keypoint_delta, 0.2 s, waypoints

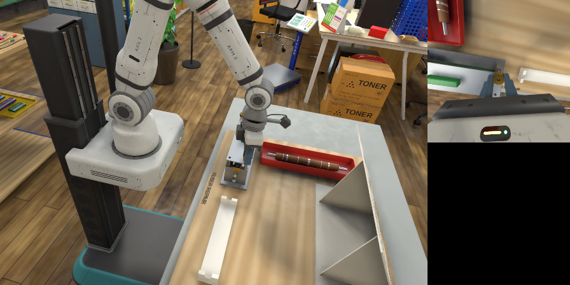R 148 593 668, 0 100 -1, 1 -1 -100, 23. Base. Camera 733, 5 63 78, 100 -7 0

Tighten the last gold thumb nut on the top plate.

R499499500502500491500501511 B500500500
